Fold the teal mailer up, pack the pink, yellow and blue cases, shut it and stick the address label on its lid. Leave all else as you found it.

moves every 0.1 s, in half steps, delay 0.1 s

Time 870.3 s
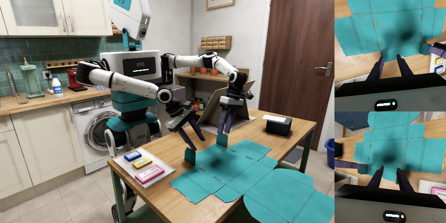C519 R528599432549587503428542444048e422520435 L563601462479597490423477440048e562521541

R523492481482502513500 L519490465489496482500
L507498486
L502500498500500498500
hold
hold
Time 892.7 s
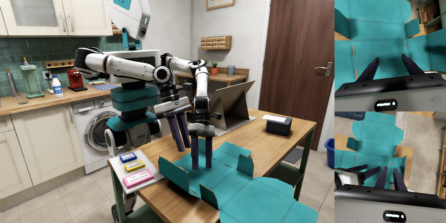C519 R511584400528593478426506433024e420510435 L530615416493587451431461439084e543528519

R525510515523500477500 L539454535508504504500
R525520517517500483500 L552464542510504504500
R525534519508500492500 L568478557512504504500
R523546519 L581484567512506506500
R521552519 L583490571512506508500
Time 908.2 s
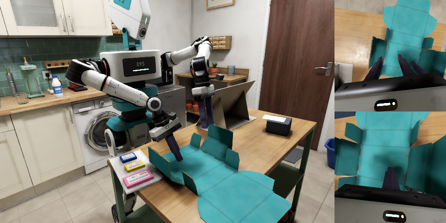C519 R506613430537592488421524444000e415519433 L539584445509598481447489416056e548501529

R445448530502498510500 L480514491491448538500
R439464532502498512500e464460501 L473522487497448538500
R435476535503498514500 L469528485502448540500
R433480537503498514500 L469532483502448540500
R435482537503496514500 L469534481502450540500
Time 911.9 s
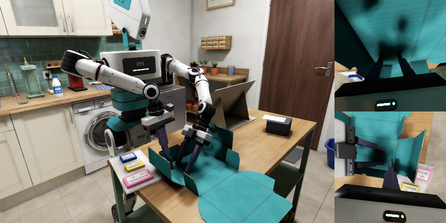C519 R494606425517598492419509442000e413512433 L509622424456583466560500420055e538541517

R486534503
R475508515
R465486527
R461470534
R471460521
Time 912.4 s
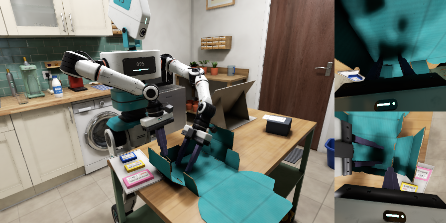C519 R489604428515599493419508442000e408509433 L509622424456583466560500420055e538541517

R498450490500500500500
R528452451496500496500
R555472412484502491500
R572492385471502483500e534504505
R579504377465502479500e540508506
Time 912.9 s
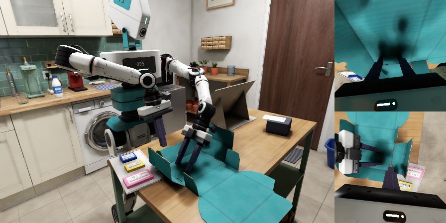C519 R494594417520597485419508442000e410506434 L509622424456583467560500420055e538540517

R579508377463502477500
R579512377465502477500
R572514389469502479500
R543512432482502489500
hold
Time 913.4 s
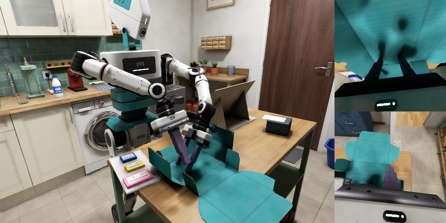C519 R512595389535584459419505441000e421513435 L509622424456583467560500420055e538540517

R504502494496500498500
R502504498498500498500
hold
R504512494
R515542479498498496500
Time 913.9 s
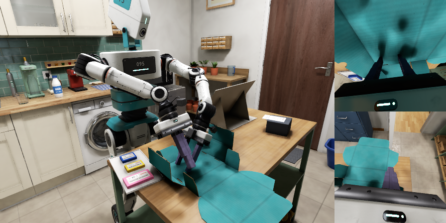C519 R514595386537582456419505442000e422514435 L509622424456583467560500420055e538540517

R529568467496498494500
R529568467
R523550473
R517536477
R509526486
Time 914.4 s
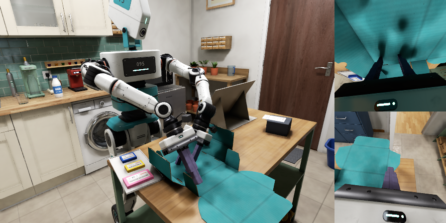C519 R520608380539580454420506441000e429526437 L509622424456583467560500420055e538540517

R496508506
R483494523
R477486529e471458485 Le492512496
R479488531
R481492535
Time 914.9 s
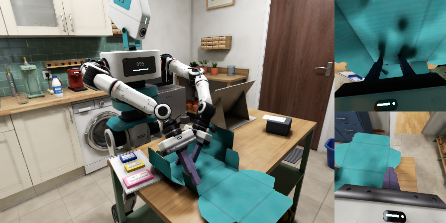C519 R518608383540579454420506441000e427523436 L509622424456583467560500420055e538540517

R479496539e470486489
R478506545e468498489
R476514549
R476524551
R478530549
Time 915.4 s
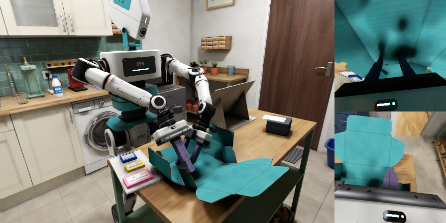C519 R513602393541578452420506441000e418517434 L509622424456583466560500420055e538540517

R476536549
R474544547508498506500
R472554541
R475558535
R483554519
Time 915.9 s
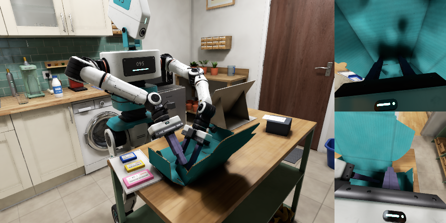C519 R509602403541577452420506441000e414517433 L509622424456583466560499420055e537541517

hold
hold
R492546502e504512500
R486550511e504512500 L496522506
R484552513 L509492516
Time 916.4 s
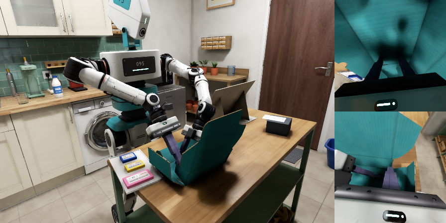C519 R506605406541578452420506441000e413517432 L509622424456583466560499420055e537541517

R488548508 L521456533
R494542504 L540420543504500494500
R496542504 L546414558510500488500
L549418570515502483500
R498538500 L551426578517502481500e532400543
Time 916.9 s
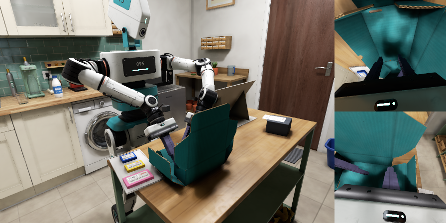C519 R504607409541577452419506441000e412518432 L516606436462587470560499420056e552521528

R498536498 L553450590521500475500e522406543
L554478600523500471500e514422540
L554506592523502475500
L549524574519502481500
L542536540512500488500
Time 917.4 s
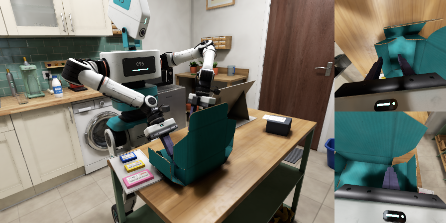C519 R504607409541578452420506441000e412518432 L528597458481597484560499420056e556505537

L532538507
L523530485
L519516473
L515510471
L515512469
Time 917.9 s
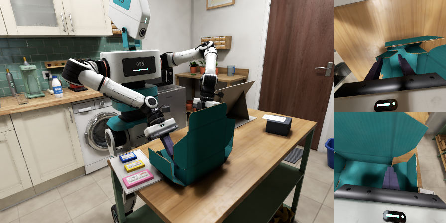C519 R504608409541578452420506441000e412518432 L536604461486598489560500420056e556507536

L517518469
L517524471
L513530473
L511534474
L511538478
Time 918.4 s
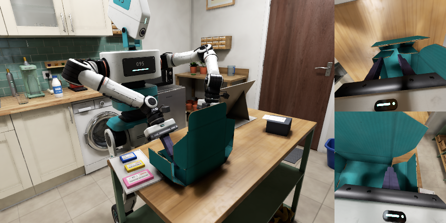C519 R504608409541578452420506441000e412518432 L540604453486598489560500420055e553513529

L513542481
L510544490
L504542498
L498540504
hold
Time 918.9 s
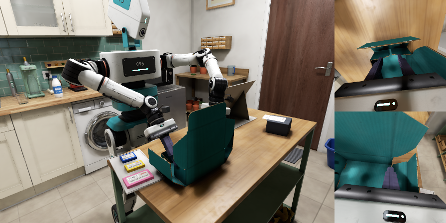C519 R504608409541578452420506441000e412518432 L543607448486598488560499420054e551516526

hold
R498516498
R498498498
R496470500
R492438500e484454503
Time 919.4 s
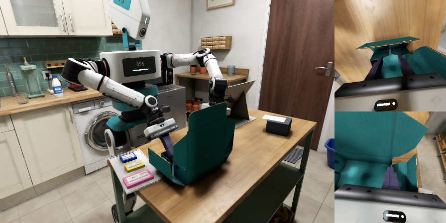C519 R504605409540579454420506440000e411516432 L543607448487598488560498420055e551516527

R484406497e464438503
R472398493508500500500e442440504
R447432474528496495500e406466502
R424474449546494490500e384508498
R409502431544494488500e384532502
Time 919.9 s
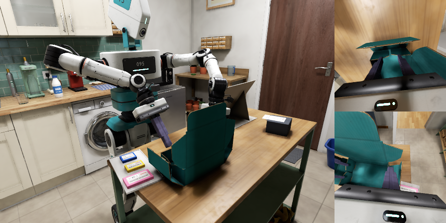C519 R494586406543584465421516440000e398505433 L543607448486598487560498420054e551516527

R407518429530496491500
R438518452516498495500
R477510481506498500500
hold
hold
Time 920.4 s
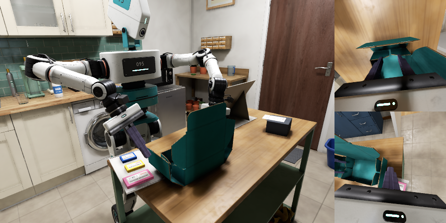C519 R478588394549586483424532443000e378513434 L543607448486598487560498420054e551516527

hold
hold
R504504498
R504506498
hold
hold
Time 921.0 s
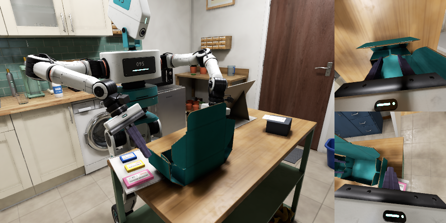C519 R478588394548586483424531443000e378513433 L543607448486598487560498420054e551516527

hold
R498544504517502481540
R494580508531504463540
R494588504527504463540
R508570506519502473540
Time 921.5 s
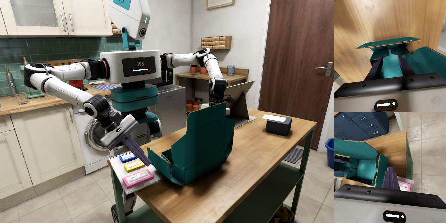C519 R477599396562578494430551450000e374521434 L543607448486598487560498420054e551516527

R531546521511500484540
R547528534508500490526
R556518540504500494500
R556514540504500496500
R555504538500500500500
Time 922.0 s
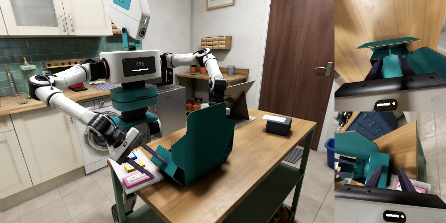C519 R487608403572570499438564455056e376531434 L543607448486598487560498420054e551516527

R553496536498500504500e544464488
R551490534492502506500e554442486
R545490530486506507500
R531496521486508507500e568420497
R517502513488506506500e550438504
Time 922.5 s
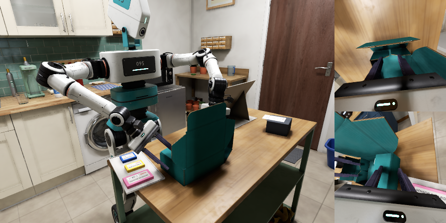C519 R500605413570571492435559452056e389520431 L543607448486598487560498420054e551516527

R508510512490502506500e522486501
R508508510488502508500e500518498
R508508504488504508500e496534496
R508510504482506511500
R504522504467506523500
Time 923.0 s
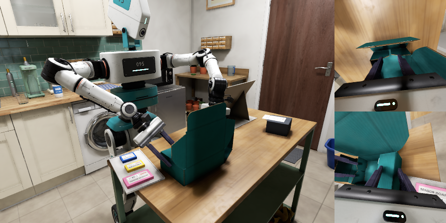C519 R502606416563575479428546448056e395518431 L543607448486598487560498420054e551516527

R504532506453506534500e572518501
R504536504449506534500e592518506
R502540502453506528500e590526511
R502542498467502517500e569530513 Le500516498
R504536496480500509500
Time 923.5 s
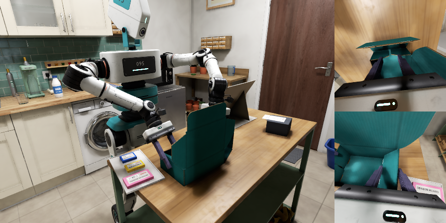C519 R502614417543573447419506442056e412523432 L543607448486598487560498420054e551516527

R502522494492500504500
R502512496
hold
hold
R487510484500500500490
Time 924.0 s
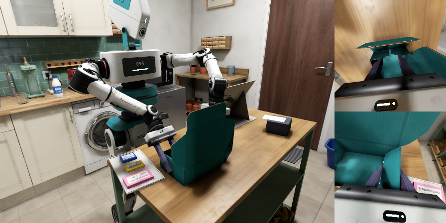C519 R503617417542571443419500441056e417527433 L543607448486598487560498420054e551516527

R475514473500500500490
R477512475500502502490
R483504481
R494500490500502500461
hold
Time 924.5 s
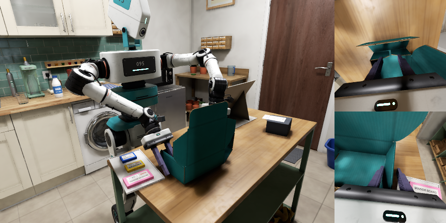C519 R499619414541571444419501441047e413528432 L543607448487598488560498420054e551516527

R498500492498500500500
R498500492
hold
hold
hold
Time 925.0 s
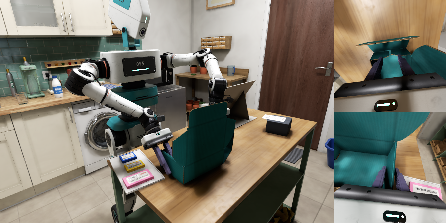C519 R499619414542571444419501441025e413528432 L543607448486598487560498420054e551516527

hold
R504498498
hold
R504500498502500498496
hold
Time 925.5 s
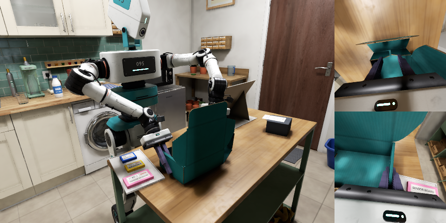C519 R498619413540571442419498442010e413527432 L543607448486598487560498420054e551516527

hold
hold
hold
hold
R504504498502498496507 L498508510504502502476
